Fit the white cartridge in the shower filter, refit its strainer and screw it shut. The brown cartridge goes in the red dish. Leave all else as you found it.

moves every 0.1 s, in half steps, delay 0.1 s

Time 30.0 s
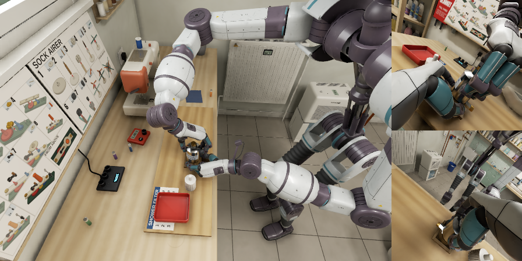C547 R500688395500600499595501532049t523519653i530588654m505590654e502596480 L501705389443547567576500565032t522477653i521405654m508444579e660695334

R501500496502388498500
R499500496504386501500
R501502496504386501500t499534492
R501502494502388500500e490460464
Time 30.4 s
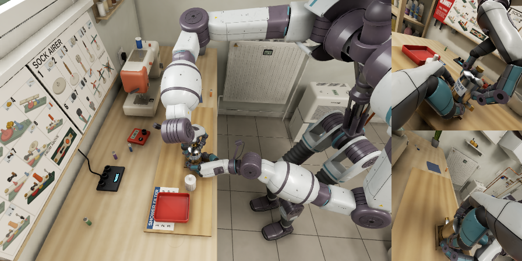C547 R499687395500600499540501591049t524519653i530588654m505590654e499590468 L501704390443547568576500565032t522477653i521405654m508444579e660695334

R501502494502388500500
R503502494502386500500
R505502495500386500500t498533493e499446506
R507502495498388500500
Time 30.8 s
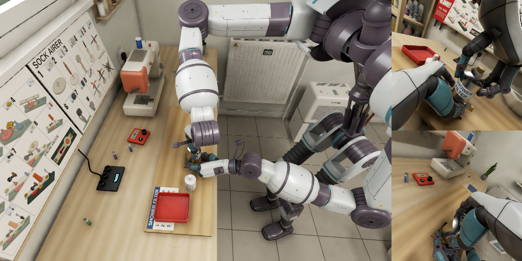C547 R498687394501600501460500592049t524519653i530588654m505590654e498579466 L501704390443547567576500564032t521477653i521405654m508444579e661695334

R507502497498388500500
R509502497498388500500 Lt505466492
R509502497498388500500e519474591
R510502500498392498500e528510627
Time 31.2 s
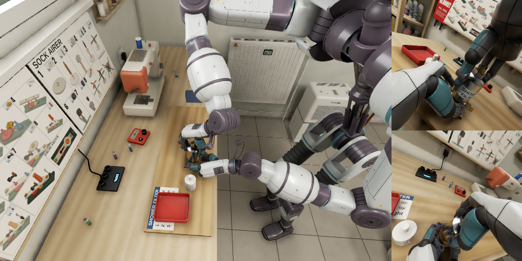C547 R499687393500600501409500543049t523519653i530588654m505590654e499571473 L501704390443547568577500564032t521477653i521405654m508444579e660695334

R510502502496398497500t498529495i500482496m501488497e541534647
R510500504496420497500t499512499i500492499m500495499e541534625
R507500505496446499500t501500500i499500500m500499500e533524587
R506502501496470499500t501499500i499500500m500500499e522516551
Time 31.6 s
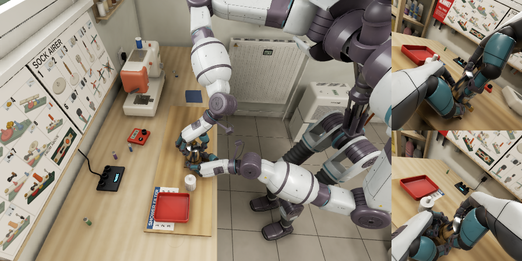C547 R500687392499600502405500469051t522519654i530589655m505592655e507575500 L501704390443547568577500564032t522478653i521406654m508444579e660695334

R504502501i500500499
R502502500498498498500t499499500i500499500m500500499
Rt499498500i500501500m500501500
Rt499494499i500506500m500506500
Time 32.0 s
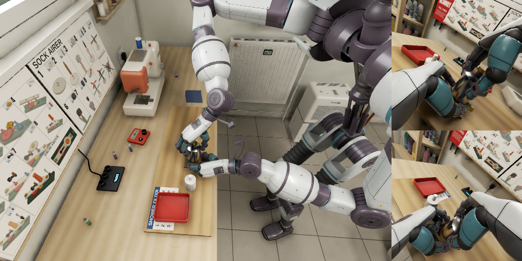C547 R500687392500600501408500460055t523517654i530592654m505593654e509576503 L501705390443547568577500564032t522478653i521406654m508444579e660695334

Ri500511500m501510500
R500500500500518500500t499498500i500511500m501509500
R498500500500544500500t499501500i500504500m501503500
R498502500500570500500m500499500
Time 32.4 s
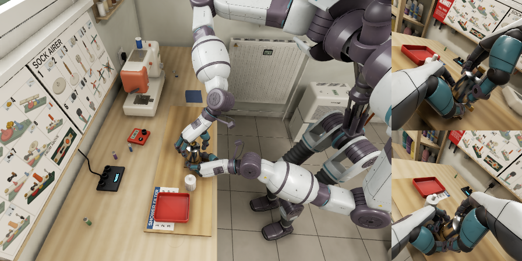C547 R500687393500600500405500469070t522513653i530603655m506603654e508579500 L501705390443547567577500564032t523477653i521405654m508444579e660695334

R498502500500592500500t500502500i500498500e471548422
R498500500502606500500
R498500500504610501500
R500500500504612499500e477526400
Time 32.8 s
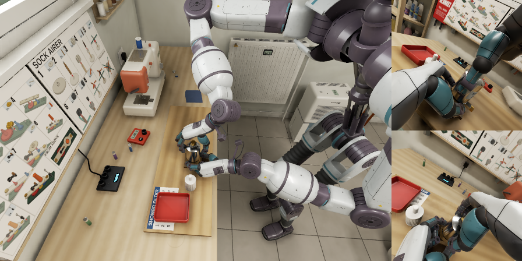C547 R499687393501600499407501537066t521515653i530601655m506602654e503591485 L501705390443547567576500564032t523477653i521405654m508444579e660695334

R502502502504612499500e473468388
R500498500506612501500e476440392
R500498500504612501500e486454418
R500498502504612499500e493484456
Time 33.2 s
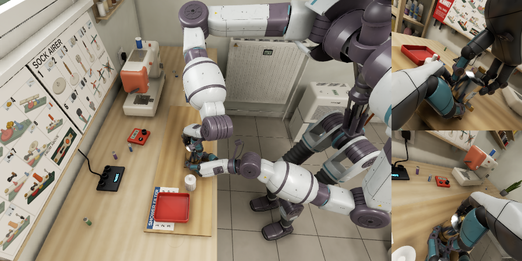C547 R499688394500600499465501594066t521515653i530601655m506602654e499583466 L501705390443547567576500564032t523477653i521405654m508444579e660695334

R501498504503612496500
R501500504503612496500e503536515
R501500504500612498500
R502500502500612498500
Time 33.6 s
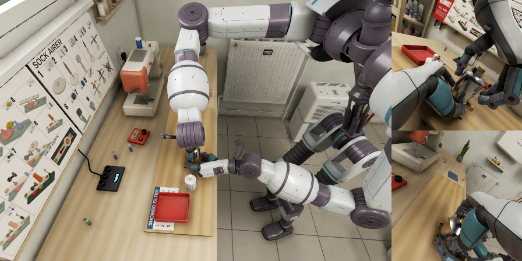C547 R500687394500600500545500589066t521515653i530601655m506602654e499589468 L501705390443547568577500564032t523477653i521405654m508444579e660695334

R504500501500612498500e514528561
R504500501500612498500
R502500500498612500500e527534590
R502502502498612500500
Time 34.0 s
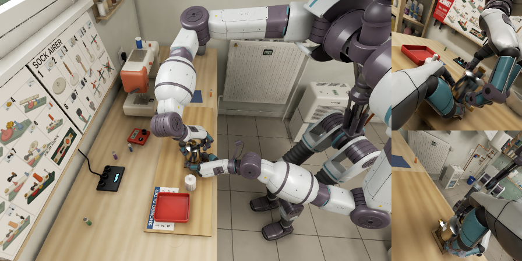C547 R500687394499600501596500528067t521514653i530601655m506602654e503595483 L501704390443547568577500564032t522478653i521405654m508444579e660695334

R504500503498612500500
R502498498496612499500
R502500498496612499500i500499500
R500498498496606499500t500500501i500496500m500496500e546488597
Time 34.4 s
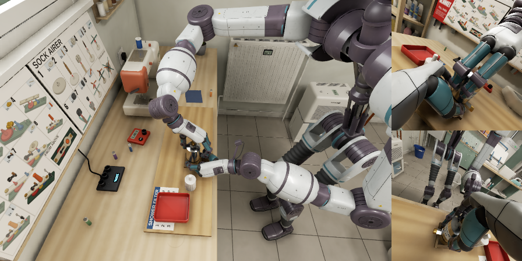C547 R501688394500600502585501448067t521514653i530601655m506602654e511597504 L501705390443547568577500564032t523477653i521405654m508444579e660695333

R500498498496598501500i500495500m500495500 Lt503465491
R501498496496580501500i500495500m500495500
R503498496496558501500t500499499i500495500m500495500
R502500498496534501500t500499499i500495500m500495500
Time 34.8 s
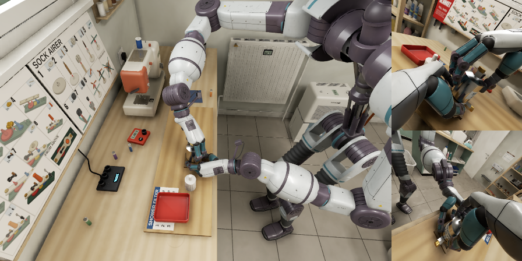C547 R501687394501600502536502407062t521514654i530596655m506596654e517593517 L501705390443547568577500564032t522477653i521405654m508444579e660695334

Ri500495500m500495500
R500500500498504500500i500495500m500495500
Ri500495500m500495500
Ri500495500m500501500
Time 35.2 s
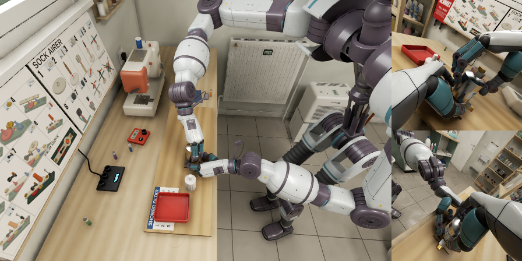C547 R501687393501600500526500403056t521513653i530589655m506591655e518593518 L501705390443547568577500564032t522477653i521405654m508444579e660695334

Ri500495500
R500500502500486500500t500509500i500496499m500497499
R500500502500462500500t501522498i500489497m500492498
R500500502500438500500t502533495i500481495m500488497
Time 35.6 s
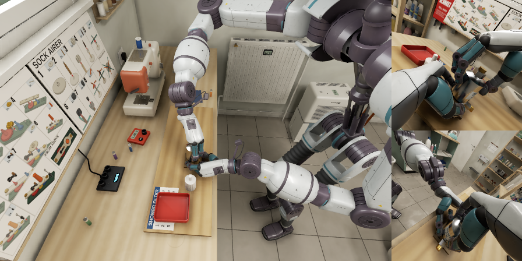C547 R501687394500600500533500406053t521515653i530587655m506590654e518594517 L501704390443547567576500564032t522477653i521405654m508444579e660695334

R500500502500418500500t502534494i499478494m501488497e466514439
R498500502500404500500t502535493i499477493m501486496
R498500500502394498500
R496500497502388498500
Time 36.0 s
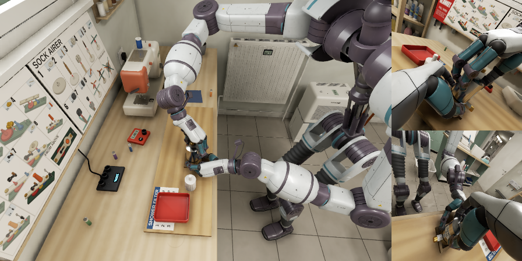C547 R501687395500600499582500443050t522517653i530586654m506589654e510597503 L501705390443547567576500565032t523477653i521405654m508444579e660695334

R496500497502388500500
R496500497502388500500e462486392
R499500496502388498500
R499500496504388499500
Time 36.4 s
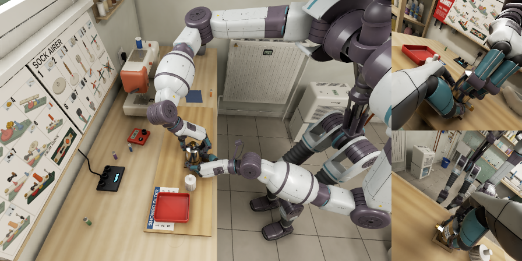C547 R500687395500600499598501522049t523517653i530586654m506588654e503595482 L501705389443547567576500565032t523477653i521405654m508444579e660695334

R499500496504386501500t499535492e478476415
R499502494502386500500
R501502494502388500500 Lt501466491
R501502494504388501500e490462454
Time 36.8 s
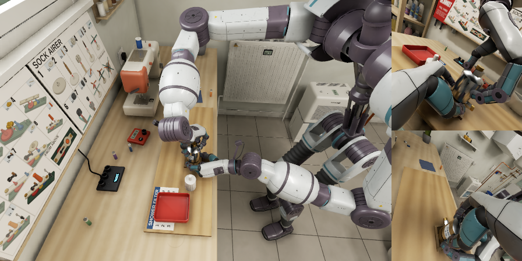C547 R499687395500600499550501587049t524518653i530586654m506588655e499590469 L501704389443547567576500565032t523477653i521405654m508444579e660695334

R501502494502388500500t498534493m501487496
R501502494502386500500
R503504494500386502500e498448498
R505502495498388502500
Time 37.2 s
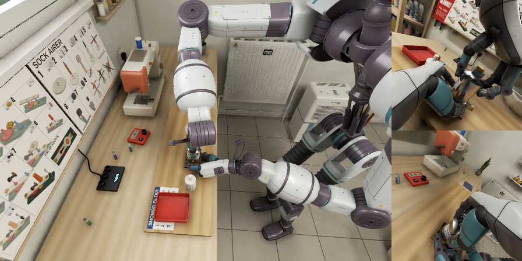C547 R498687394501600501480500598049t524518653i530586654m506589655e498583465 L501704389443547567576500565032t522477653i521405654m508444579e661695334

R507502495498388500500
R507502495498388500500e509444542
R509502495498386500500e514460571
R511502498498388498500e525500614
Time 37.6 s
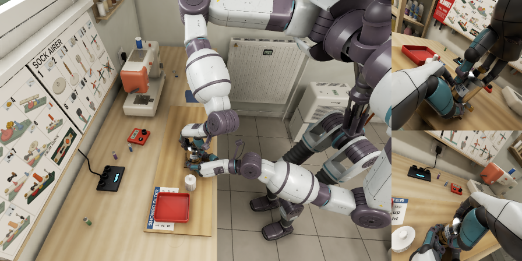C547 R498687393500600501409499542049t523518653i530586654m506589655e500569474 L501704390443547568576500564032t521477653i521405654m508444579e660695334

R510502502496394497500e539540649
R510502504496410497500t498534493e541534635
R510502504496434497500e535524600
R506500501496458497500e528520570
